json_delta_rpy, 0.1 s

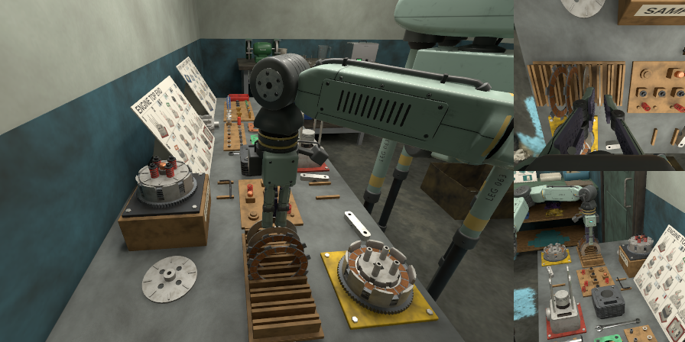R 635 -132 119, 0 -1 -100, -59 -81 0, 15. Base. Camera 903 116 431, -58 -64 -51, -75 67 1

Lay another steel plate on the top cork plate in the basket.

{"arm": {"grip": 0.00}}
